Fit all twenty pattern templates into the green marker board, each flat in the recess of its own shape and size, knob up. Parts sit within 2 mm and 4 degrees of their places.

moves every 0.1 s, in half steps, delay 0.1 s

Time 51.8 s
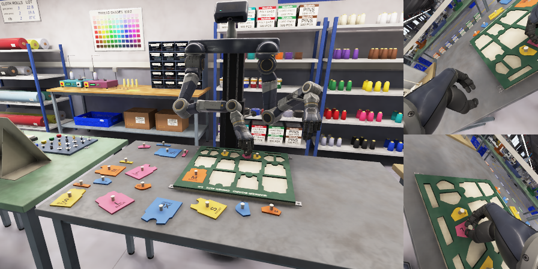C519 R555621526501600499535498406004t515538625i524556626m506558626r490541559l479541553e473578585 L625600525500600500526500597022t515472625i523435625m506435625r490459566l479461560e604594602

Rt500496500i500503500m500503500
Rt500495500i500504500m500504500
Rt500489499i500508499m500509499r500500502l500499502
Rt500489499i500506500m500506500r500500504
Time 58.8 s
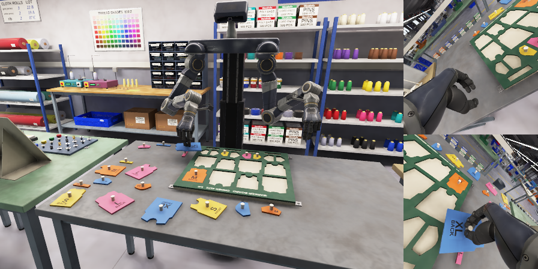C519 R486610530498600500473500404004t516536624i524554625m507557626r490541559l479540553e450583617 L625600525500600500526500597022t515472625i523435625m506435625r490459566l479461560e604594602

R599500451498454501500e501472421
R599498451498452501500e509468419
R599498453498452499500e515466419
R599500453498454499500e524464419
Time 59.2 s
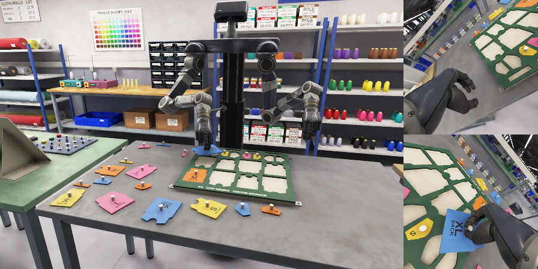C519 R508610519497600500510500400004t516536624i524554625m507557626r490541559l479540553e451577599 L625600525500600500526500597022t515472625i523435625m506435625r490459566l479461560e604594602

R599498451498454501500e532460421
R599498451498452501500e542458424
R595498452498454499500e550458431
R585498454498458499500e552460440
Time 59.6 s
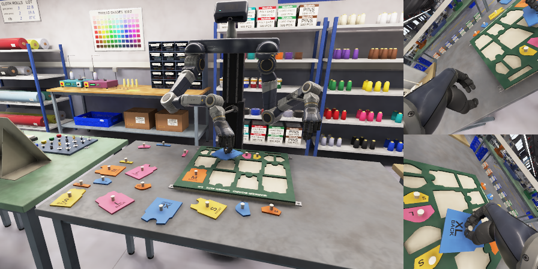C519 R531610508496600498545500411004t516536624i524554625m507557626r490541559l479540553e459568580 L625600525500600500526500597022t515472625i523435625m506435625r490459566l479461560e604594602

R574498461498464499500e553466450
R560502469498472499500e549476466
R543508476498478499500t498507498r499501499l500501499e543484476
R524514483498486499500e530492488
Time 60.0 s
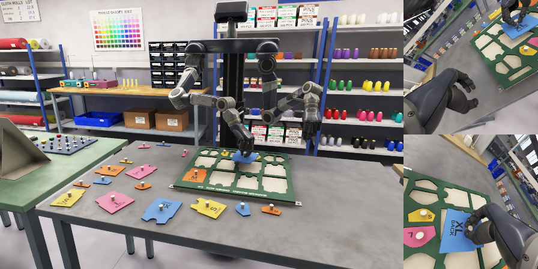C519 R549611499497600497568500427004t516536624i524554625m507557626r490541559l479540553e471560569 L625600525500600500526500597022t515472625i523435625m506435625r490459566l479461560e604594602

R510516491498492499500
R501512498
R499506502
hold
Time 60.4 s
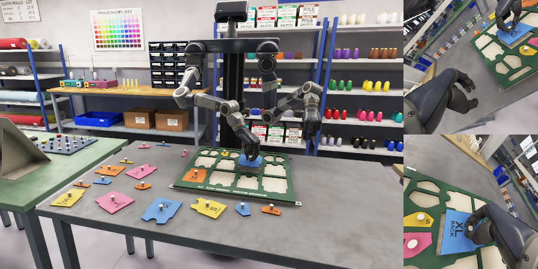C519 R553614496498600496574499432004t515536624i524554625m507557626r490542558l478541553e476559567 L625600525500600500526500597022t515472625i523435625m506435625r490459566l479461560e604594602

hold
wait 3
R497498503
hold
R497498503
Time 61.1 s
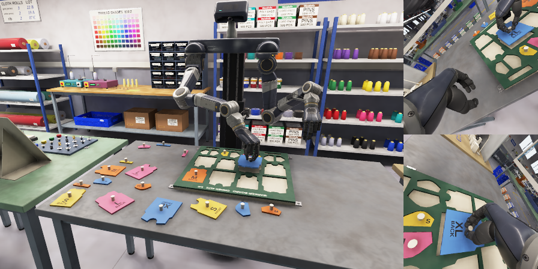C519 R553614496498600496573498432004t515536624i524554625m507557626r490542558l478541553e476560567 L625600525500600500526500597022t515472625i523435625m506435625r490459566l479461560e604594602

hold
hold
R499510504502494501500
R499522504505490503500
R499520504502492501500
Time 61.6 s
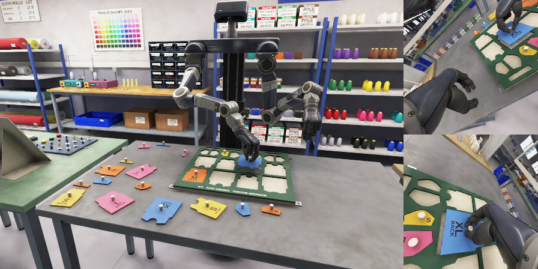C519 R553615496498600497575499433004t515536624i524554625m507557626r490542558l478541553e476560567 L625600525500600500526500597022t515472625i523435625m506435625r490459566l479461560e604594602

R499512504
R499506502
R501502502
R503500505
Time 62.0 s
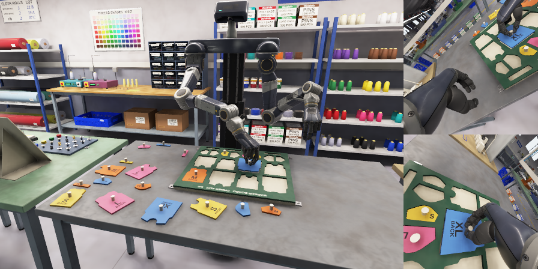C519 R553619497497600498577501436004t515536624i524554625m507557626r490542558l478541553e478560568 L625600525500600500526500597022t515472625i523435625m506435625r490459566l479461560e604594602

R506500507
R503502505501500498500
R499504502503500495500t500507498m499495498
R496504501502500493500
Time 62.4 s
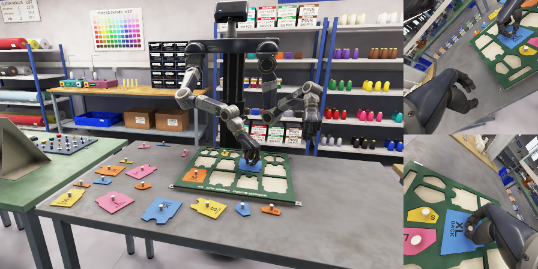C519 R554620497498600498577501436004t515536624i524554625m507557626r490542558l478541553e478561568 L625600525500600500526500597022t515472625i523435625m506435625r490459566l479461560e604594602

R494502502t500505499i500499500m499496499
Rt500502500m500499500
Rt500499500i500501500m501501500
Rt500498500i500502500m501502500
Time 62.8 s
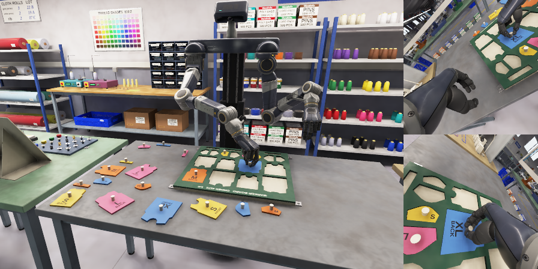C519 R553621497501600499577499436005t515536625i524554626m506557626r490542558l478541553e478562568 L625600525500600500526500597022t515472625i523435625m506435625r490459566l479461560e604594602

Rt500497500i500504500m501503500
Rt500496500i500505500m500504500
Rt500494500i500509500m500507499r500500502l500499502
Ri500507500l501498503
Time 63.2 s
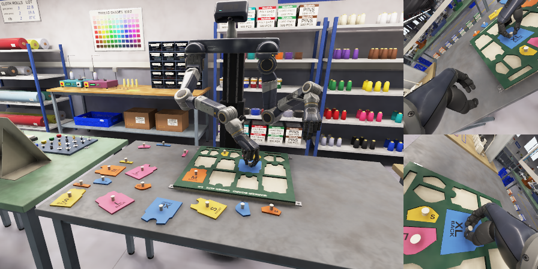C519 R553621497501600499577499436011t515533625i524558625m507560626r490542558l478541553e478562568 L625600525500600500526500597022t515472625i523435625m506435625r490459566l479461560e604594602

Rr500499506l501498506
Rm499501500
Rr500499504l500500503
Rr500500502
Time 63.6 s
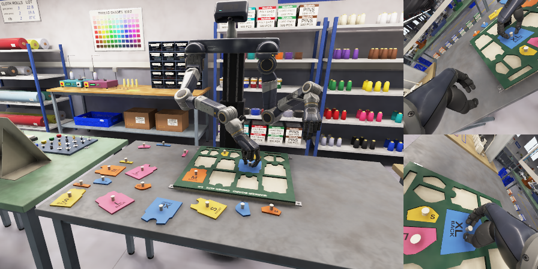C519 R553621497501600499577499436022t515529625i524565625m507566625r490541563l479539558e478562568 L625600525500600500526500597022t515472625i523435625m506435625r490459566l479461560e604594602

Rr500500502l500500501
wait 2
R497478503t500496500i500504500m500503500
R491456506500498500500
R470450520500492500500e459490503
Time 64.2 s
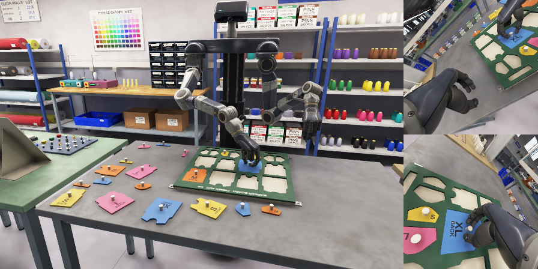C519 R553619497501600499577499436023t515528625i524566625m506566625r490541566l478539560e477561568 L625600525500600500526500597022t515472625i523435625m506435625r490459566l479461560e604594602

R448454537500482500500e438498517
R423472554502474499500e426512534
R406490567502468499500t500504500i500496500m500497500e420520551
R399498571502466499500t501507498i500498499m500498499r500500499l501500499e425522560
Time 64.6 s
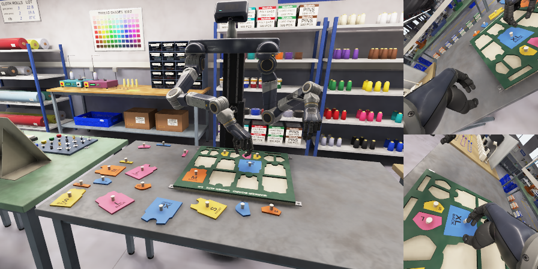C519 R542610504501600499584499446029t515524625i524569625m506569625r490541566l478539560e465562572 L625600525500600500526500597022t515472625i523435625m506435625r490459566l479461560e604594602

R400500573502464499500t500503500i500497500m500497500r500499500l501500500e434518561
R401502572502464501500t500501500e440514562
R401500570501464502500r500500501e446510562
R399500571502464499500e453508563
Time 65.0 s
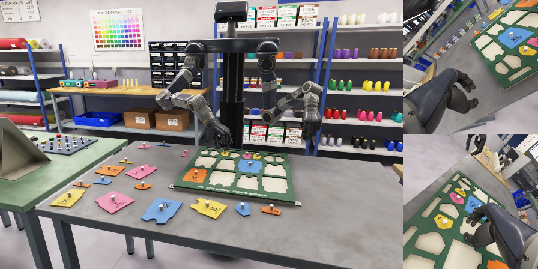C519 R520610519501600499595499470022t515529624i524566625m506566625r490540566l479539559e449566587 L625600525500600500526500597022t515472625i523435625m506435625r490459566l479461560e604594602

R399500571502464499500e456502560
R401500572502466501500e459498557
R401500572502466501500e465494555
R399500571502464501500e467490553
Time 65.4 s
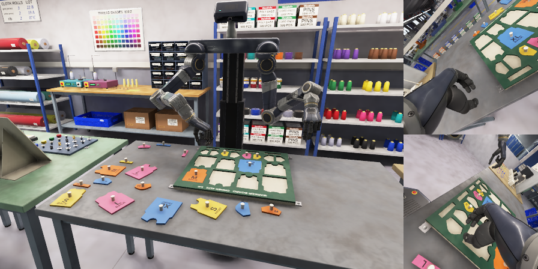C519 R498610535501600499600499495022t515528625i524565625m506565625r490540566l479539560e439567601 L625600525500600500526500597022t515472625i523435625m506435625r490459566l479461560e604594602

R399500571502464501500e468486550
R401500570502464499500e471484547
R400500568500464500500e473482547
R401500570501466502500e473478545
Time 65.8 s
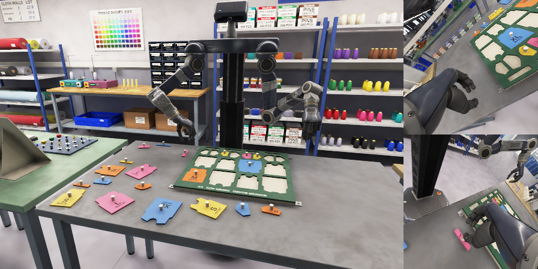C519 R476610550501600499597500522022t515528625i524565625m506565625r490540566l479539560e432565614 L625600525500600500526500597022t515472625i523435625m506435625r490459566l479461560e604594602

R401500570502466501500e463456541
R411500563502468501500e459438532
R421504554502472501500e468444527
R439516543502478499500e482470519
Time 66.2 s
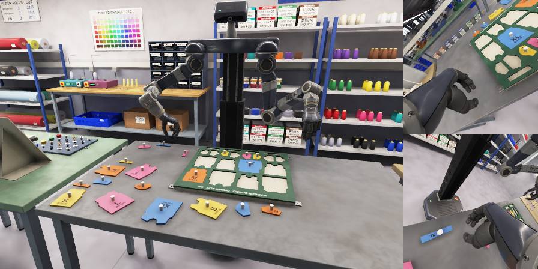C519 R455610565500600499589500546022t515528625i524565625m506565625r490540566l479539560e424556624 L625599525500600500526500597022t515472625i523435625m506435625r490459566l479461560e604594602

R456526530500486500500e489480511
R474526519501492502500e493484504
R489522511e495488497
R497516505500498500500
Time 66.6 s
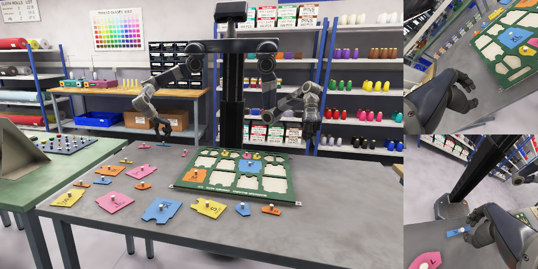C519 R444616572500600500582500557022t515528625i524565625m506565625r490540566l479539560e421550627 L625599525500600500526500597022t515472625i523435625m506435625r490459566l479461560e604594602

hold
R502500499
hold
R501500502
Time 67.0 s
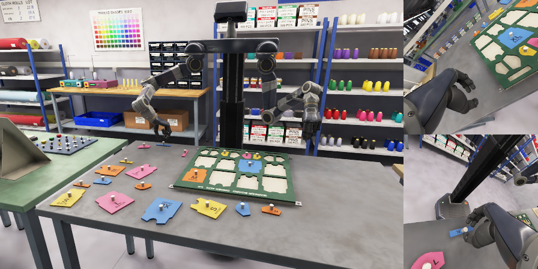C519 R444617572500600500582500557022t515528625i524565625m506565625r490540566l479539560e421550627 L625600525500600500526500597022t515472625i523435625m506435625r490459566l479461560e604594602

hold
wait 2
R502498501
R504498501
hold
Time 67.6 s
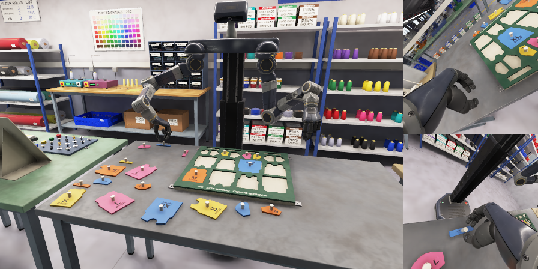C519 R444617572500600500582500557022t515528625i524565625m506565625r490540566l479539560e421550627 L625600525500600500526500597022t515472625i523435625m506435625r490459566l479461560e604594602

hold
hold
R502518501
R505534503
R505532503
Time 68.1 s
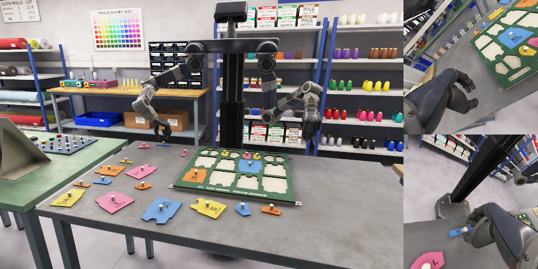C519 R444619572500600500582500557022t515528625i524565625m506565625r490540566l479539560e422551626 L625600525500600500526500597022t515472625i523435625m506435625r490459566l479461560e604594602

R503520503t500505500i500496500m500496500
R501510502i500495500m500495500
Rt500505500i500494500m500495500
Rt500505500i500494500m500495500
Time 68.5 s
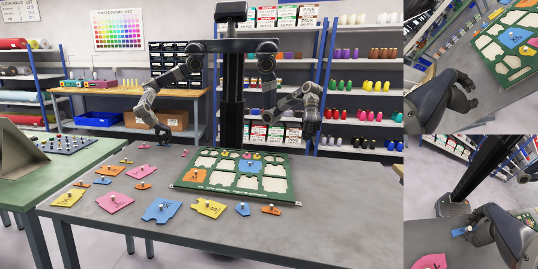C519 R445624572500600500582500557015t515532625i524562626m506562625r490540566l479539560e423554626 L625600525500600500526500597022t515472625i523435625m506435625r490459566l479461560e604594602

Rt500505500i500494500m500495500
Rt500505500i500494500m500495500
Rt500501500m500495500
Rt500503499i499498499m500499499
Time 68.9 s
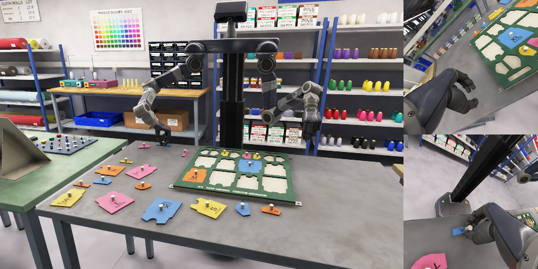C519 R445624572500600500582500557006t515536625i524556626m506556626r490540566l479539560e423554626 L625600525500600500526500597022t515472625i523435625m506435625r490459566l479461560e604594602

Rt501508497i499497498m500498498r500500499l500501499
Rt501510497i499497499r500500497l500500497
R502496501i499496499
R504478501t501507498i499495498m500497499r500500497l501500497
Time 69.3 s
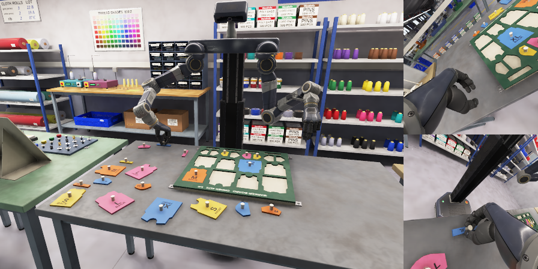C519 R445624572500600500582500557004t515537624i524556626m506556625r490540565l479539559e423554626 L625600525500600500526500597022t515472625i523435625m506435625r490459566l479461560e604594602

R508456500r500500497l501501497e492482500
R528442495e490476494
R554440485502500499500r500500497l500501498e493482483
R586458475e504500460
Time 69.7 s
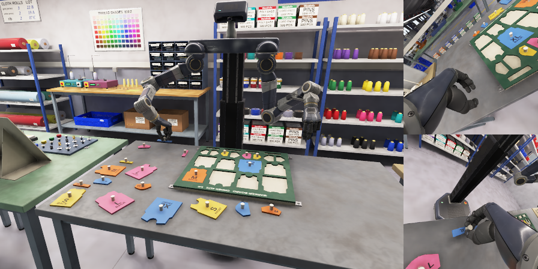C519 R448616571500600500582500557003t515537624i525555625m506556625r490540561l479540555e421550626 L625599525500600500526500597022t515472625i523435625m506435625r490459566l479461560e604594602

R613482467504500501500e515516440
R625496464504502499500r500501499l500501499e522522430
R625498464504502499500e529520424
R623498465504500499500e538520417
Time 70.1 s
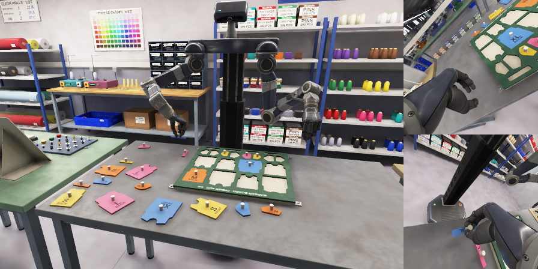C519 R471610564500600503582498557003t515537624i525555625m506556625r490540559l479540553e424552614 L625600525500600500526500597022t515472625i523435625m506435625r490459566l479461560e604594602

R623500465503500497500e544516416
R623500465503502497500r500501499e552514416
R623500463e560510415
R623500463502502499500e569508417
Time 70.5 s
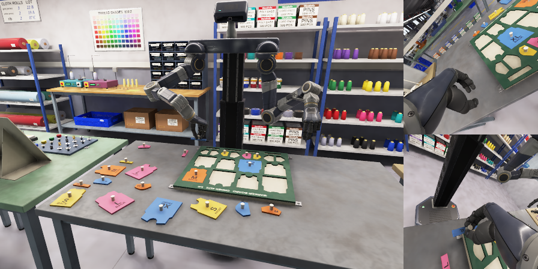C519 R498610556501600507582496557003t515537624i525555625m506556625r490541559l478541553e434556595 L625600525500600500526500597022t515472625i523435625m506435625r490459566l479461560e604594602

R621500463504502499500e576504421
R610500468503500497500e575500432
R594502472501500498500e570496444
R577506477e561498459
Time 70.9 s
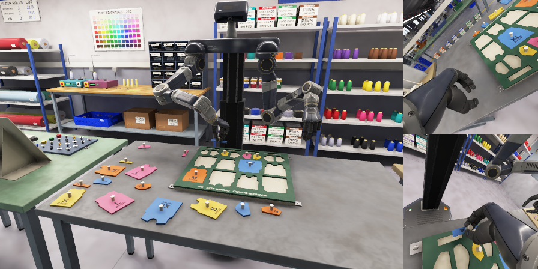C519 R525610548501599510583494556003t515537624i525555625m506556625r490542558l478541553e450556578 L625600525500600500526500597022t515472625i523435625m506435625r490459566l479461560e604594602

R559510482499502498500e550500470
R536514488
R517516495
R506512498
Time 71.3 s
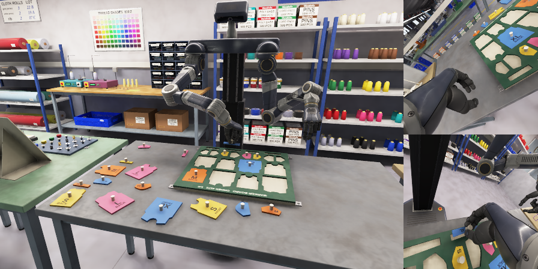C519 R539613544501599511583493555003t515537624i525555625m506556625r490542558l478541553e461556570 L625600525500600500526500597022t515472625i523435625m506435625r490459566l479461560e604594602

R500506500
hold
hold
hold
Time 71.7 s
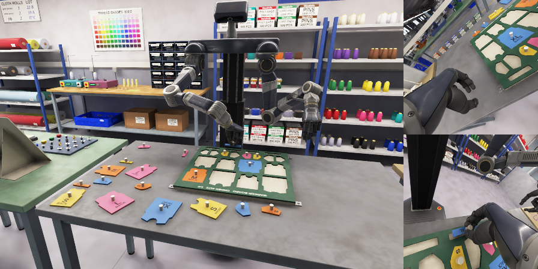C519 R540615543502599511583492555003t515537624i525555625m506556625r490542558l478541553e462557570 L625600525500600500526500597022t515472625i523435625m506435625r490459566l479461560e604594602

hold
hold
R497498505
hold
R497500503
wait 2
R498512501503502503500
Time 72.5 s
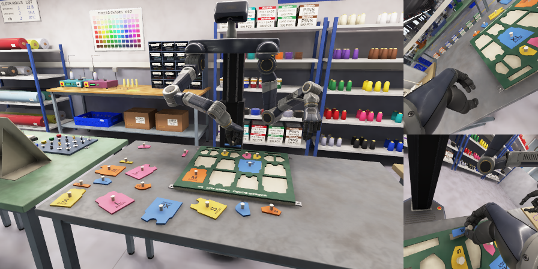C519 R539615543502599511583492555003t515537624i525555625m506556625r490542558l478541553e462557571 L625600525500600500526500597022t515472625i523435625m506435625r490459566l479461560e604594602

R496522499506504507500
R496522499
R498516501
R499508502
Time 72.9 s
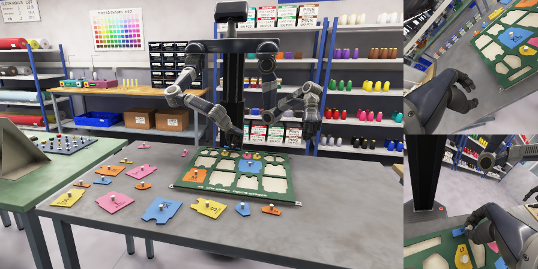C519 R539618543499599514584493554003t515537624i525555625m506556625r490542558l478541553e464558570 L625600525500600500526500597022t515472625i523435625m506435625r490459566l479461560e604594602

R501502502
R501502498
R503502495498500501500
R501502498492500500500
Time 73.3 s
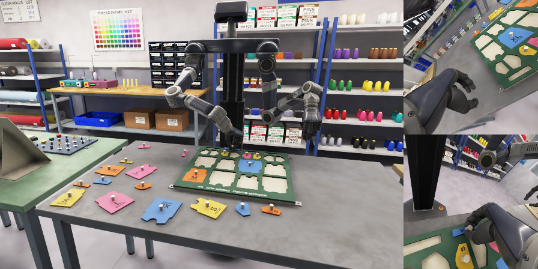C519 R539620542499599513584493554003t515537624i524555625m506555625r490542558l478541553e465558570 L625600525500600500526500597022t515472625i523435625m506435625r490459566l479461560e604594602

R499504504487500499500
R496504507487500499500
R496502507491500498500t501505499i499496499
Rt500502500i500499500m500499500
